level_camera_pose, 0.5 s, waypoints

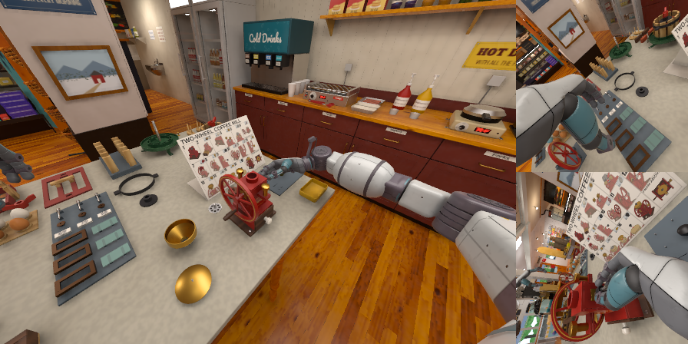R 37 431 536, -68 1 -73, -66 42 62, 11, tips 21 42 153, 34 73 155, 8 74 154. L -569 264 289, 0 100 0, 48 0 -88, 83, tips 22 -6 153, 34 -109 155, 9 -109 154. Base. Head -18 37. Camera 599, 0 61 80, 100 0 0
R509608384432501427434542562011t500500500i500500500m500500500 L358566322500600500548500412083t500500500i500500500m500500500 B500500500 E500500

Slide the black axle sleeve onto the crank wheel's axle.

R507608382432501427434542562000t502512497i499494498m500494498 Li500499500m500499500
